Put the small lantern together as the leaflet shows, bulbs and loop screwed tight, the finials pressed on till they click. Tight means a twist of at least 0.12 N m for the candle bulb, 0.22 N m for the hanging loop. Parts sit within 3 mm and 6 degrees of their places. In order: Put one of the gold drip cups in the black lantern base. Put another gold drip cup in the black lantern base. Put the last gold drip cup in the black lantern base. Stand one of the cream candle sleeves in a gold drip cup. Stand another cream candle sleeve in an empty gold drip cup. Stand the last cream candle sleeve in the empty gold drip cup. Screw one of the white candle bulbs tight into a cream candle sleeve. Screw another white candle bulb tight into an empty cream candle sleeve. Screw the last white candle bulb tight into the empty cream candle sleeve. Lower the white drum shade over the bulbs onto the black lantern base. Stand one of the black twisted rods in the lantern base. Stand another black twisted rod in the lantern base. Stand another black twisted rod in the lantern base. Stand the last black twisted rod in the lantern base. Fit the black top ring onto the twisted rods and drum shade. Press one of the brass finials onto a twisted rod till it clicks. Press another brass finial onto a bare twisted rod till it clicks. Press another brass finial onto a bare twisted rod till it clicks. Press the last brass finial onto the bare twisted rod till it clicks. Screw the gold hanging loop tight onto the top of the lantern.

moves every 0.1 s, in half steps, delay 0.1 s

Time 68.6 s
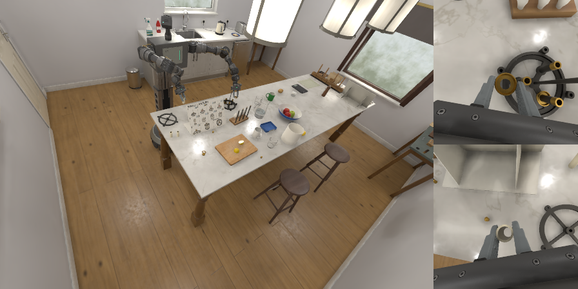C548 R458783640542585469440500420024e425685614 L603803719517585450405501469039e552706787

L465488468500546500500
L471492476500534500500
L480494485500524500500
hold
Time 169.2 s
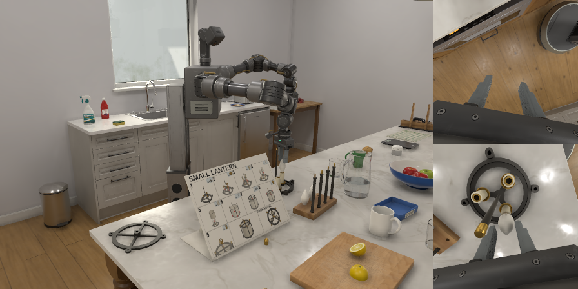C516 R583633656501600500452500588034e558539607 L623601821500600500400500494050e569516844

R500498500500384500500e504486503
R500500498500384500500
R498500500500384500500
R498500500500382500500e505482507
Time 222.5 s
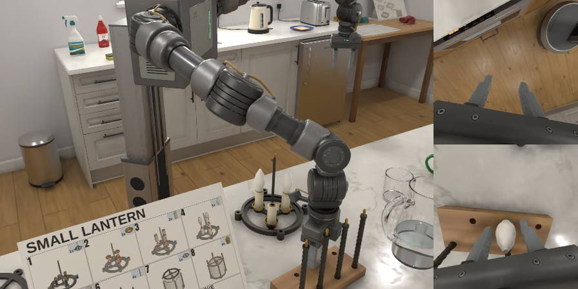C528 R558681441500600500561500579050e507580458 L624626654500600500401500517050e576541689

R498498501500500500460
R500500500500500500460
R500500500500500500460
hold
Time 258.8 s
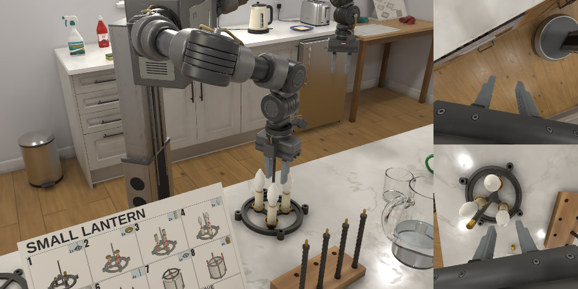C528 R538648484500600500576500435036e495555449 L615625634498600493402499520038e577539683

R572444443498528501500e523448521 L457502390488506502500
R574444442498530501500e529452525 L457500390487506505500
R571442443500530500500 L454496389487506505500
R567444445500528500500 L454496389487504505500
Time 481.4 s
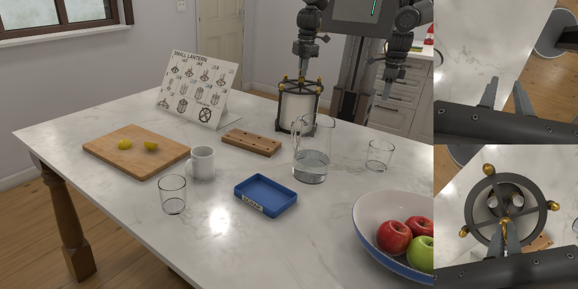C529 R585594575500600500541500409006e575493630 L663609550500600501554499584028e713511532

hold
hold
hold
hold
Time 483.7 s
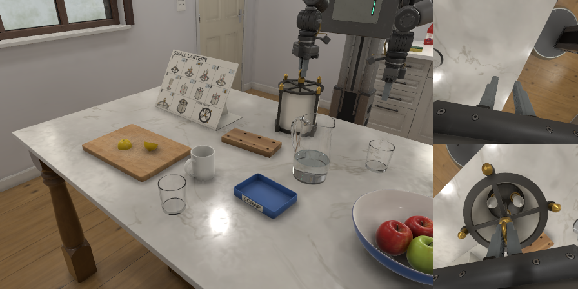C529 R586595575500600500541500409006e575494630 L663609550500600501554499584028e713511532

hold
R498506502
hold
R500506502
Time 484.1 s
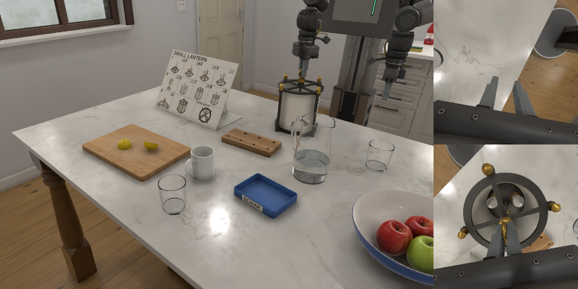C529 R586595575500600500541500409006e575493630 L663609550500600501554499584028e713511532

hold
R500506500
R500506498
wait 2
R498506496
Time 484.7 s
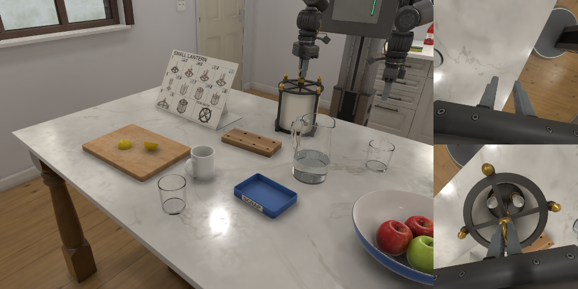C529 R586595575500600500541500409006e575494630 L663609550500600501554499584028e713511532

R496506496
hold
R494506496
R494506498
R492506498
hold
R492506500
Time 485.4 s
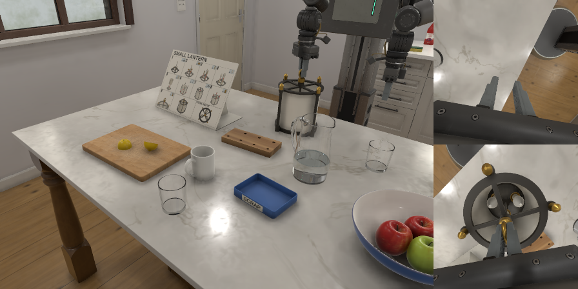C529 R586595575500600500541500409006e575494630 L663609550500600501554499584028e713511532

R492506502
hold
R492506504
R494506506
hold
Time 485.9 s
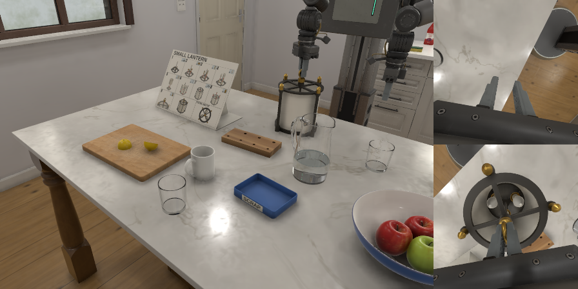C529 R586595575500600500541500409006e575493630 L663609550500600501554499584028e713511532

R496506506
R498506508
hold
R500506506
R502506506
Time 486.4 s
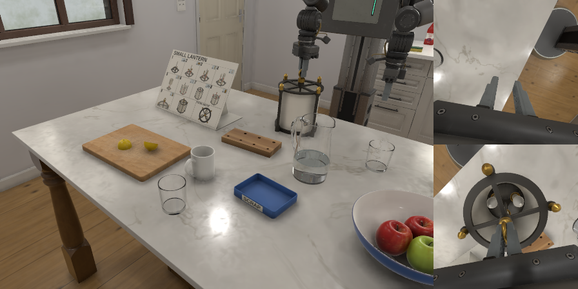C529 R586595575500600500541500409006e574493630 L663609549500600501554499584028e713511532

hold
R504506506
R504506504
R506506502
R506506500
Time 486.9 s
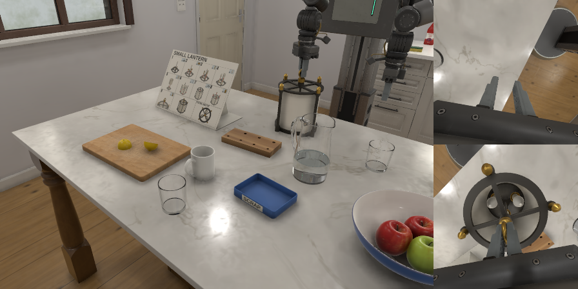C529 R586595575500600500541500409006e575493630 L663609550500600501554499584028e713511532

R504506500
R504506498
R504506496
R504506494
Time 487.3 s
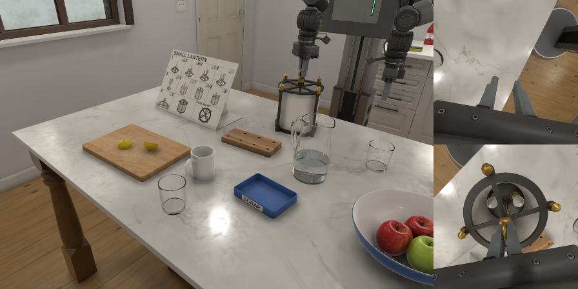C529 R586595575500600500541500409006e575493630 L663609550500600501554499584028e713511532

R502506494
R500506492
hold
R498506490
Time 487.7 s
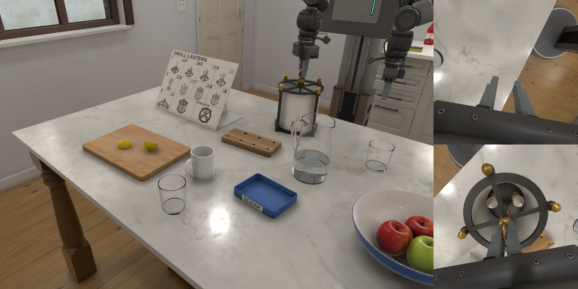C529 R586595575500600500541500409006e575494629 L663609550500600501554499584028e713511532

R496506490
R494506490
R494506492
R494506496
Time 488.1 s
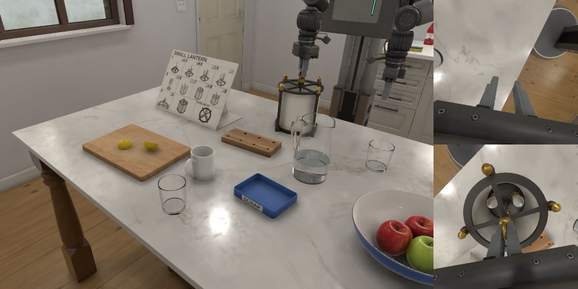C529 R586595575500600500541500409006e575494629 L663609550500600501554499584028e713511532

R496506498
R498506500
R498506502
R500506504500502500500
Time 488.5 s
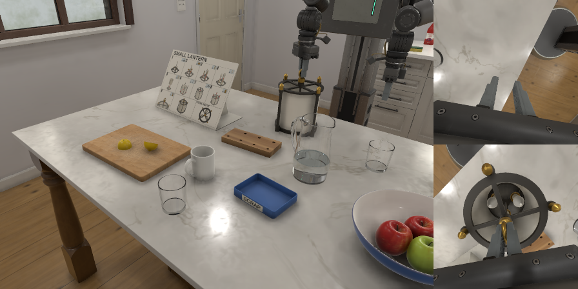C529 R586595575500600500541500409006e575494630 L663609550500600501554499584028e713511532

hold
R502506504
hold
R500506506
hold
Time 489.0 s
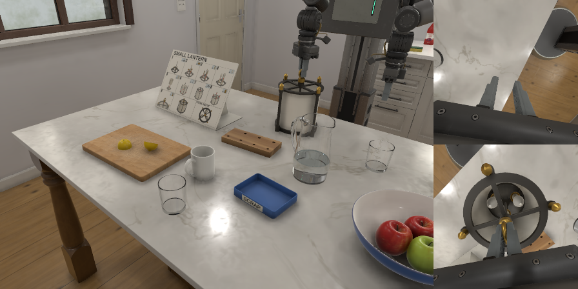C529 R586595575500600500540500408006e575493630 L663609550500600501554499584028e713511532

R500506508
R500506510
R502506512
R502506514
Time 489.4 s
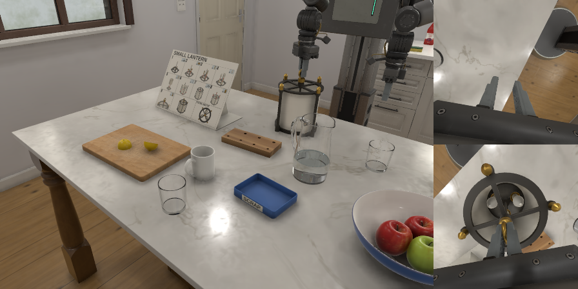C529 R586595575500600500540500408006e574493630 L663609549500600501554499584028e713511532

R502506516
R502506514
R502506508
R502506506
R502504504
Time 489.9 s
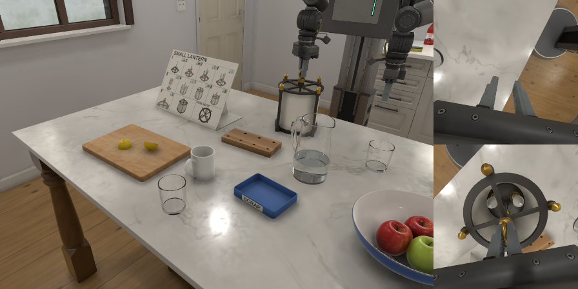C529 R586595575500600500540500408006e574493630 L663609549500600501554499584028e713511532

R500502502
R500500500
R500500498
R500502498
R500504496
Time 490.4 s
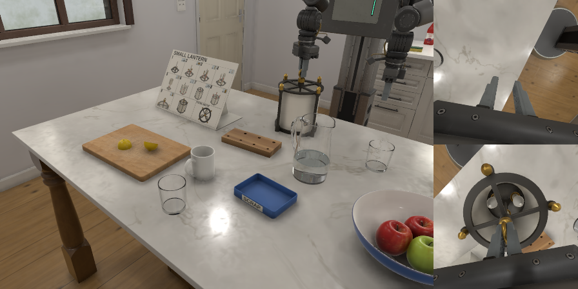C529 R586595575500600500540500408006e575493630 L663609550500600501554499584028e713511532

hold
R500506498
R502506498
hold
R504506498
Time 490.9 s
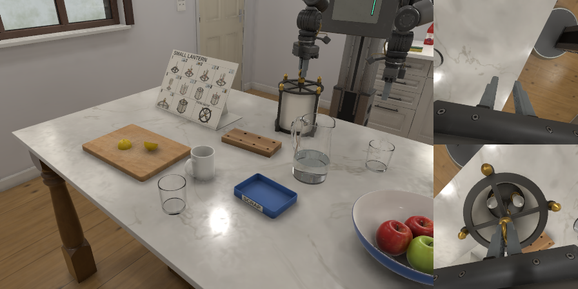C529 R586595575500600500540500408006e575494630 L663609550500600501554499584028e713511532

R506506498
R508506500
R510506498
R514506498
R516506498
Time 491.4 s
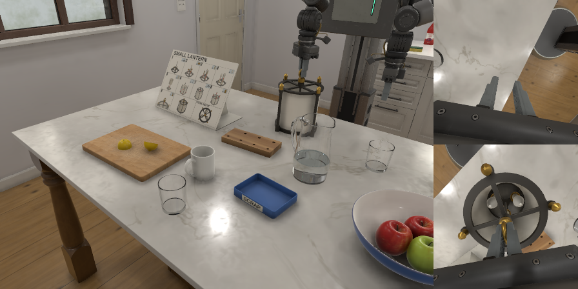C529 R586595575500600500540500408006e575493630 L663609550500600501554499584028e713511532

R518504498
R520506496
R516506498
R512504498
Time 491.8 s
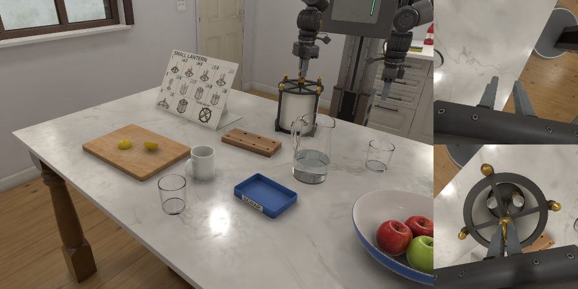C529 R586595575500600500539500408006e576493630 L662609550500600501554499584028e713511532

R508504498
R506506500500496500500
R502506500
R500506500
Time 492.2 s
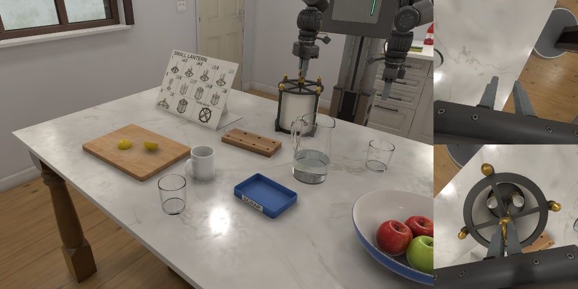C529 R586595575500600500540500409006e575493630 L663609550500600501554499584028e713511532

R498506500500500498500
R496506500
R496506500500502500500
hold
R498506500
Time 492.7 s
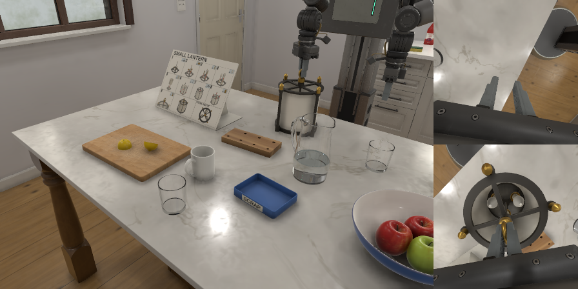C529 R586595575500600500541500409006e575494630 L663609550500600501554499584028e713511532

R498506498
R498506496
hold
R498506494
R498506490
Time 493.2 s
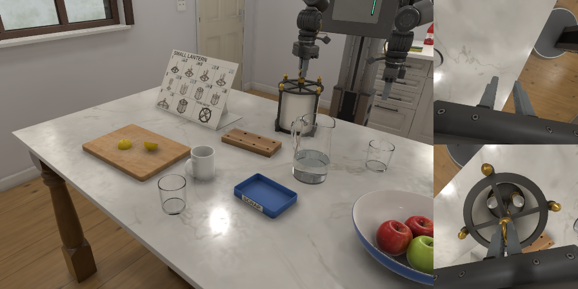C529 R586595575500600500540500408006e575494630 L663609550500600501554499584028e713511532

R498506488
hold
R498506486
R498506490
R500506492
